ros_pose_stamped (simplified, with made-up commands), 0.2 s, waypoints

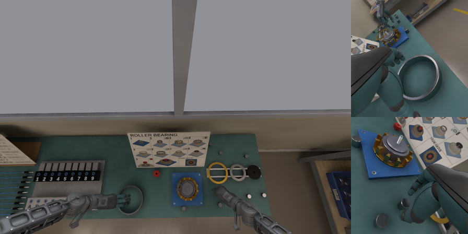R 128 -240 40, 0 1 -100, 69 72 0, 23, tips 16 20 124, 15 73 126, 7 43 74, -10 40 66. L 98 321 98, 0 0 -100, -2 100 0, 96, tips 15 30 113, 21 -123 113, 4 -123 114, -13 -124 111. Base. Head 0 69. Camera 216 0 1030, 36 0 -93, 0 -100 0
right_pose: {position: {x: 0.1276, y: -0.2396, z: 0.0395}, orientation: {x: -0.374, y: -0.927, z: -0.003, w: 0.004}}
right_gripper: {position: 0.0232}
right_thumb: {thumb_x: 0.0155, thumb_y: 0.0201, thumb_z: 0.1245}
right_index: {index_x: 0.0149, index_y: 0.0734, index_z: 0.1257}
right_middle: {middle_x: 0.0066, middle_y: 0.0433, middle_z: 0.0738}
right_ring: {ring_x: -0.0103, ring_y: 0.0404, ring_z: 0.0660}
left_pose: {position: {x: 0.0980, y: 0.3206, z: 0.0981}, orientation: {x: -0.009, y: 1.000, z: 0.002, w: 0.000}}
left_gripper: {position: 0.0960}
left_thumb: {thumb_x: 0.0149, thumb_y: 0.0296, thumb_z: 0.1127}
left_index: {index_x: 0.0208, index_y: -0.1230, index_z: 0.1126}
left_middle: {middle_x: 0.0035, middle_y: -0.1233, middle_z: 0.1138}
left_ring: {ring_x: -0.0127, ring_y: -0.1239, ring_z: 0.1108}
base: {forward: 0.0000, left: 0.0000, turn_left: 0.000}
head: {pan: 0.002, tilt: 1.201}

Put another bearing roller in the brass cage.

right_pose: {position: {x: 0.1281, y: -0.2390, z: 0.0371}, orientation: {x: -0.374, y: -0.927, z: -0.003, w: 0.004}}
right_gripper: {position: 0.0215}
right_thumb: {thumb_x: 0.0151, thumb_y: 0.0226, thumb_z: 0.1245}
right_index: {index_x: 0.0148, index_y: 0.0697, index_z: 0.1257}
right_middle: {middle_x: 0.0057, middle_y: 0.0435, middle_z: 0.0734}
right_ring: {ring_x: -0.0103, ring_y: 0.0404, ring_z: 0.0661}
left_pose: {position: {x: 0.0979, y: 0.3207, z: 0.0981}, orientation: {x: -0.009, y: 1.000, z: 0.002, w: 0.000}}
left_thumb: {thumb_x: 0.0149, thumb_y: 0.0297, thumb_z: 0.1126}
left_index: {index_x: 0.0207, index_y: -0.1232, index_z: 0.1124}
